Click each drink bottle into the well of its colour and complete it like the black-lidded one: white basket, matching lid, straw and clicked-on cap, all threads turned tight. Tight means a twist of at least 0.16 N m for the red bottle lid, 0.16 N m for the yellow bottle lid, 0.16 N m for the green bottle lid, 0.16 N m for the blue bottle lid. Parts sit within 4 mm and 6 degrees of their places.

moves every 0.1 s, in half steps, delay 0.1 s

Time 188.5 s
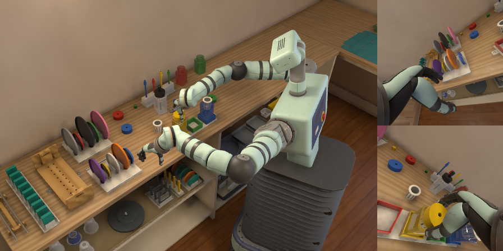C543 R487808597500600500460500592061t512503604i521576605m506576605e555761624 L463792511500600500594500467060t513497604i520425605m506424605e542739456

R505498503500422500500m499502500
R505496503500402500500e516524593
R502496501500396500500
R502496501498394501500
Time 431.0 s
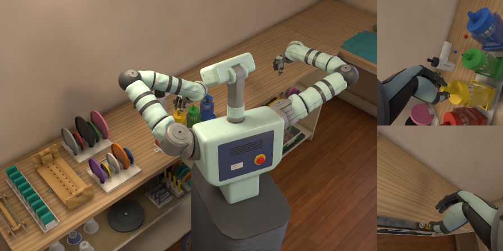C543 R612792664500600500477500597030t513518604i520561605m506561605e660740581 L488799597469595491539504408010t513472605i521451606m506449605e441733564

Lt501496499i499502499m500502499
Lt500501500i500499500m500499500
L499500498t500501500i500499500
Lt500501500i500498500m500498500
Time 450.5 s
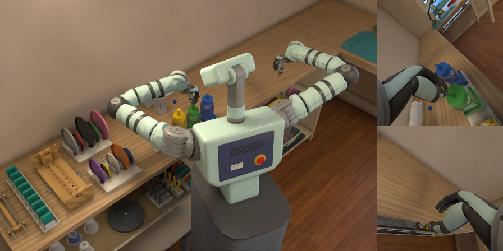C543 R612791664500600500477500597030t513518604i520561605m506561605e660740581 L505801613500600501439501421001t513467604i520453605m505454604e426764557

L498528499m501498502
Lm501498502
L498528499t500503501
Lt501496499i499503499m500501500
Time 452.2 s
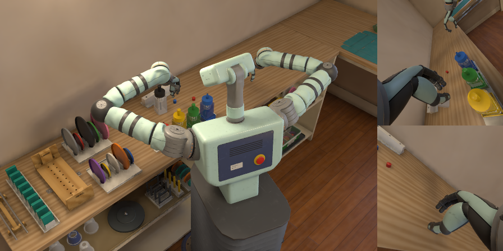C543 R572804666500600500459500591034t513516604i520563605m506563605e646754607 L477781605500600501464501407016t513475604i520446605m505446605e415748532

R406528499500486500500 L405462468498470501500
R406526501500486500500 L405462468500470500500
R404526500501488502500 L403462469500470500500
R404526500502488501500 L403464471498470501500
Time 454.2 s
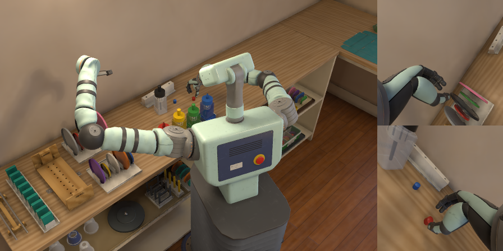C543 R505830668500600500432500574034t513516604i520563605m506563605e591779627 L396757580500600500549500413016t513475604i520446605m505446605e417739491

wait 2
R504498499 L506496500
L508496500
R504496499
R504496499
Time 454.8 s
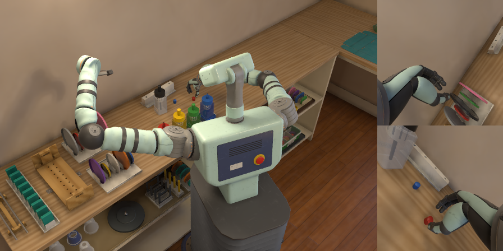C543 R505831668500600500432500574034t513516604i520563605m506563605e592779627 L397757580500600500549500413016t513475604i520446605m505446605e417739491

hold
hold
R504502499
R504510501
R504518501
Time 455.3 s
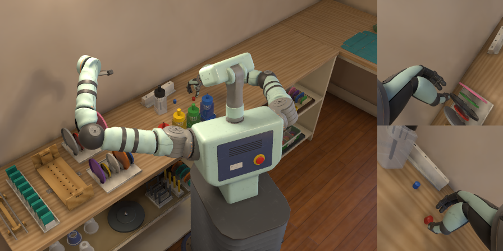C543 R506832668500600500432500574034t513516604i520563605m506563605e592779627 L397757580500600500549500413016t513475604i520446605m505446605e417739491

R504526499t500501500m500499500
R504526499t500505500i500496500m500495500
R504518499
R504506499t500505500i500496500m500494500
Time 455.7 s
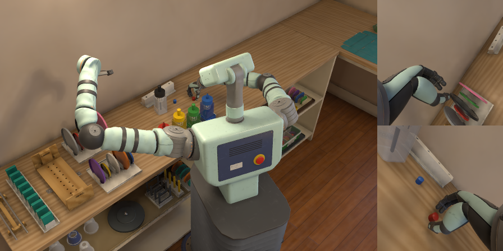C543 R506837668500600500433500574028t513519604i520560605m506559605e591783626 L397757580500600500549500413016t513475604i520446605m505446605e417739491

R503500497t500504500i500496500m500494500
Rt500504500i500496500m500494500
Rt500504500i500496500m500494500
Rt500504500i500496500m500494500
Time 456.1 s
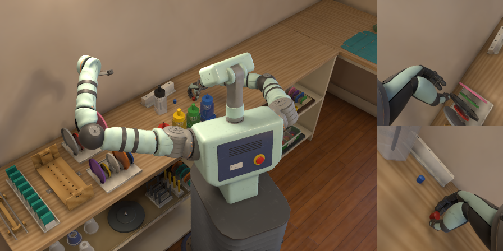C543 R506838668500600500432500574017t513524604i520556605m506552606e591783626 L397757580500600500549500413016t513475604i520446605m505446605e417739491

Rt500504500i500496500m500494500
Rt499499500i500496500m500499499
Ri500496500
Ri500495500
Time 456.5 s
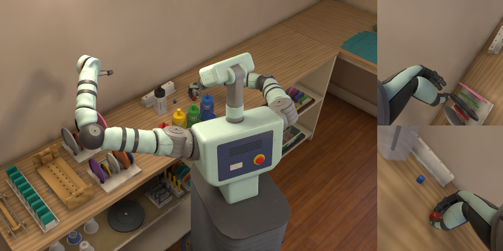C543 R506838668500600500432500574014t513524605i520551605m506550605e591783626 L397757580500600500549500413016t513475604i520446605m505446605e417739491

Ri500495500
Rt501506499i500499500m499498500
R502490499t501511498i499498499m499496499
R502480499
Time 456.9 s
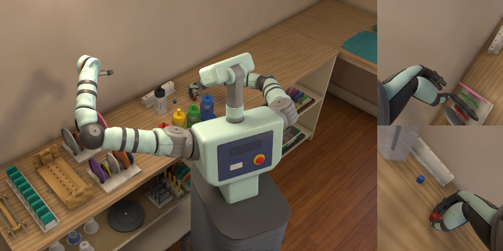C543 R506837668500600500432500574012t513525605i520550606m505549605e591783626 L397757580500600500549500413016t513475604i520446605m505446605e417739491

R501460496i499497498
R500436492500498500500t501509497i499495498m500496498
R494418481500494500500t501510497i499494498m500495498 L504496499
R490408467500490500500
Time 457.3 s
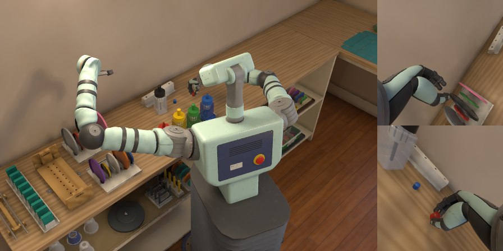C543 R505825666500600501431499572010t513527604i520550605m505549605e592776627 L397757580500600500549500413016t513475604i520446605m505446605e417739491

R483410451498484501500t501510497
R477418438498478501500t501512496i499493497m500494497
R474428428499474498500t501514495i499492497m500493496
R469438419500472500500
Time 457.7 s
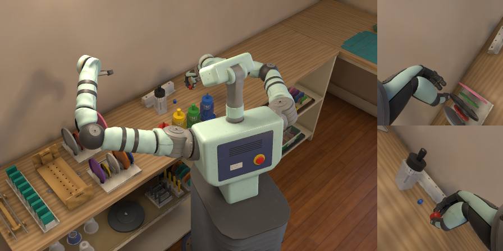C543 R500808654500600501421500561010t513527604i520550605m505549605e592767628 L397757580500600500549500413016t513475604i520446605m505446605e417739491

R466448414500470500500
R465456410500470500500m499493497e472474498
R466462408498468501500
R465466406498468501500
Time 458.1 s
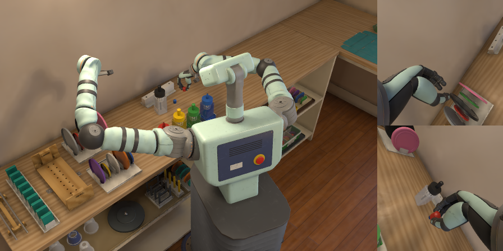C543 R492798634500600501409500541009t513527604i520549605m505549604e587762628 L397757580500600500549500413016t513475604i520446605m505446605e417739491

R463470405498468501500
R463474405498466501500
R463476405500466500500
R465478404500468500500t500512496m500494497
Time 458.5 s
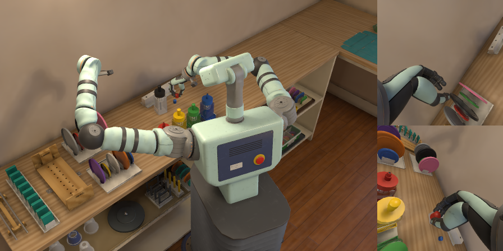C543 R483793613500600501401500517009t513527604i520549605m505548604e577759626 L397757580500600500549500413016t513475604i520446605m505446605e417739491

R464482402498468501500t500509497i498495498m500496498
R462486403498466501500m500495498
R464494409500468500500t501510497
R469504418501470502500t501510497m500496498
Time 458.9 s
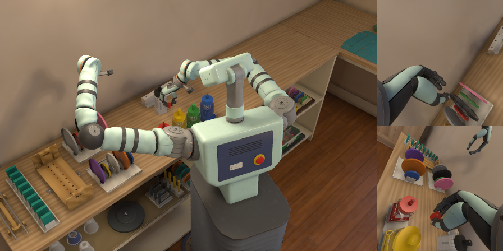C543 R474790593501600501400501492010t512526604i519550605m505549605e565758622 L397757580500600500549500413016t513475604i520446605m505446605e417739491

R478518434499476502500
R487528456498484501500
R492526475500492500500
R498520488
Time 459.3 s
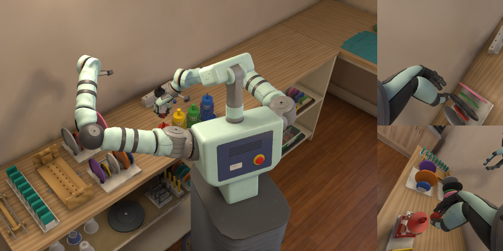C543 R470796582500600500402500479010t513526604i519550605m505549604e558762619 L397757580500600500549500413016t513475604i520446605m505446605e417739491

R501510496
R503502497
hold
hold
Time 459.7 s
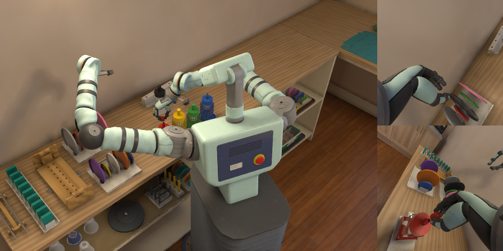C543 R470798581500600500402500479010t513526604i519550605m505549604e558763619 L397757580500600500549500413016t513475604i520446605m505446605e417739491

R504498499499500502500
R506500500500498508500
R510502499503498516500
R516504499505500524500
R518506497504500528500
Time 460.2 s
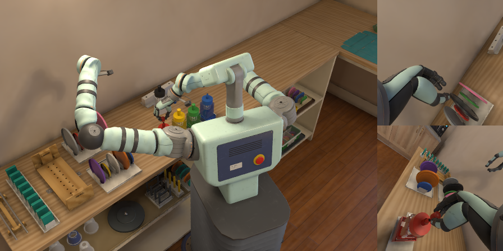C543 R470798582491600502403492478010t513526604i519550605m505549604e563768621 L397757580500600500549500413016t513475604i520446605m505446605e417739491

R516506497504500526500t500509497
R511504497502500520500
R504506499501500510500
R498506501
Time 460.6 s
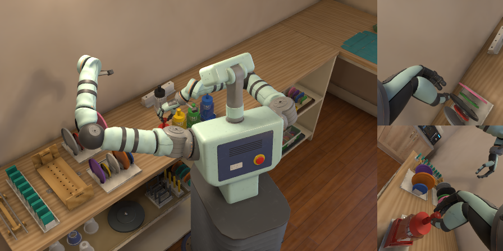C543 R472800581474597504406476478010t512526604i519550605m505549604e568776622 L397757580500600500549500413016t513475604i520446605m505446605e417739491

R496504501
R498504501
R500502500
R500500500
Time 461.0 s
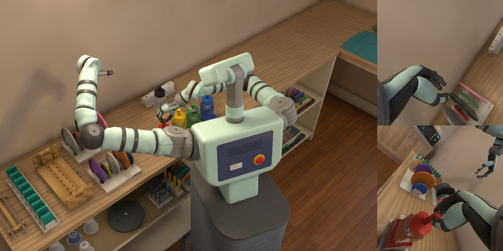C543 R471802582475597504405476478010t512526604i519550605m505549604e567777622 L397757580500600500549500413016t513475604i520446605m505446605e417739491

R496500501497500489500
R494500502492500473500
R496498499488500468500
R496498499489500470500
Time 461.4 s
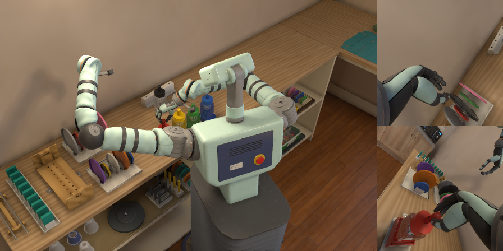C543 R470803582487599500403487478010t512526604i519550605m505549604e563770621 L397757580500600500549500413016t513475604i520446605m505446605e417739491

R500500500494500481500
R506500498
hold
hold
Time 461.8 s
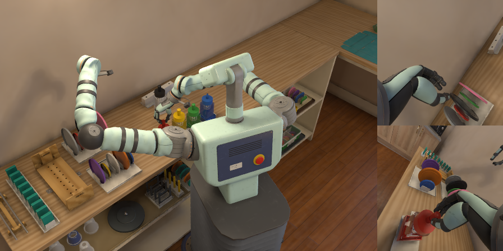C543 R470803582499600496402498479010t512526604i519550605m505549604e560768620 L397757580500600500549500413016t513475604i520446605m505446605e417739491

hold
hold
R502500499
R502504499
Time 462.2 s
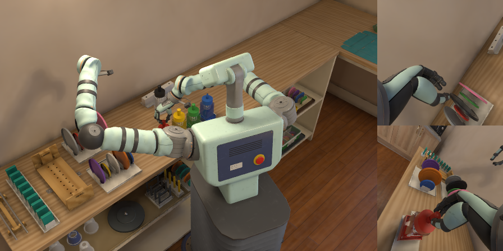C543 R470803582499600496402498479010t512526604i519550605m505549604e560768620 L397757580500600500549500413016t513475604i520446605m505446605e417739491

R504504499
R504502499t500507499i500496499m500496499
Rt500502500i500499500m500499500
Rt500499500i500501500m500501500
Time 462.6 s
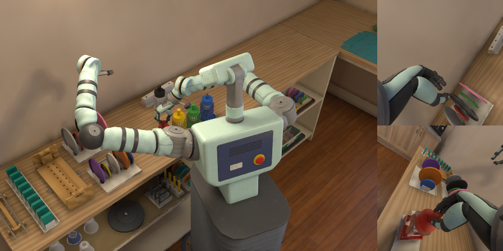C543 R470804582498600496402498479011t512526604i520550605m505549605e560769620 L397757580500600500549500413016t513475604i520446605m505446605e417739491

Ri500502500m500502500
Rt500498500i500502500m500502500
Rt500498500i500503500m500503500
Rt500496500i499504500m500504500
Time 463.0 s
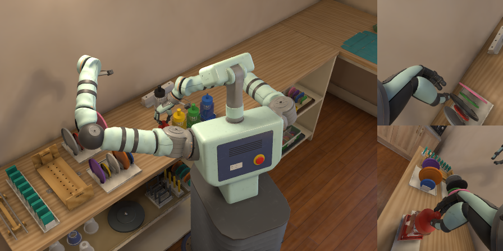C543 R470805582499600496402498479015t512524604i520552605m505551605e560769620 L397757580500600500549500413016t513475604i520446605m505446605e417739491

Rt500497500i500504500m500506500
Ri500504500
Rt501499500
R501494498m500502500
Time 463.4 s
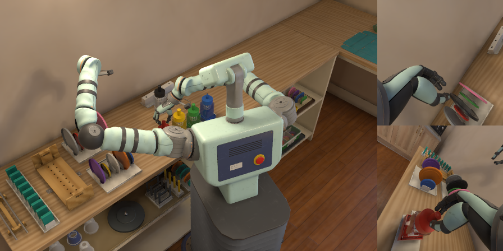C543 R471805582499600496402498479023t512521604i519557605m505557605e560769620 L397757580500600500549500413016t513475604i520446605m505446605e417739491

R501482498
R504470499
R504472499504500499500
R503480497508500498500
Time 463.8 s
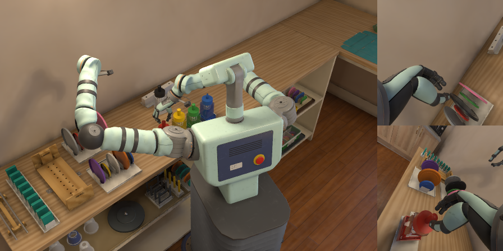C543 R470800582499600497402498479024t513521604i520557605m505558605e560765620 L397757580500600500549500413016t513475604i520446605m505446605e417739491

R503488497508500498500
hold
hold
Rt500502500i500499500m500499500
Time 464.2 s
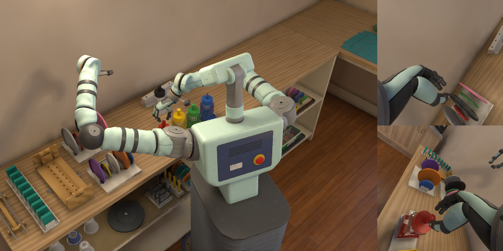C543 R471799582500600500402500479024t513521604i520557605m505558605e559763619 L397757580500600500549500413016t513475604i520446605m505446605e417739491

Rt500504500i500497500m500496500
hold
Rt500504500i500496500m500496500
Ri500497500m500496500
Rt500503500i500496500
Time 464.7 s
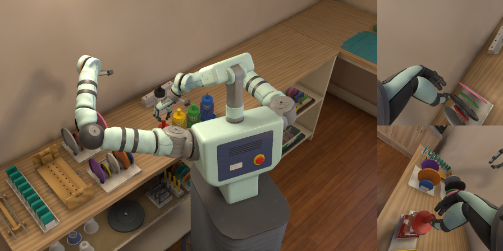C543 R471799582500600500402500479015t513525604i520553605m505553605e559763619 L397757580500600500549500413016t513475604i520446605m505446605e417739491

Rt500503500i500496500m500496500
Rt500503500i500496500m500496500
Rt500503500i500496500
Rt500503500
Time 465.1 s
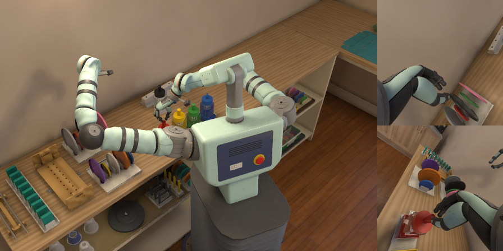C543 R471799582500600500402500479007t513529604i520549605m505549605e559763619 L397757580500600500549500413016t513475604i520446605m505446605e417739491

Rt500501500i501500500
Rt500506498i500498499m500497499
Rt499500500i500501500m500501500
Rt500505498i499497499m500498499
Rt501509497i499495498m500496498
Rt502513495i499493498m500494497
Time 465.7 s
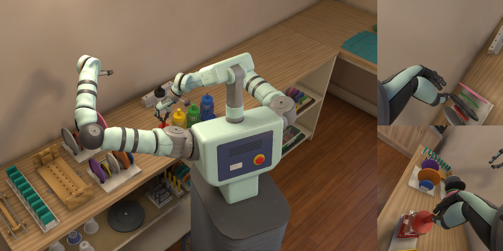C543 R471799582500600500402500479001t513533603i519546604m505547604e559763619 L397757580500600500549500413016t513475604i520446605m505446605e417739491

Rm500496498
Rt501504499i499497500m500499500
Rt499492503i500503501m500504502
R503502497t500496502i500501500m500502502
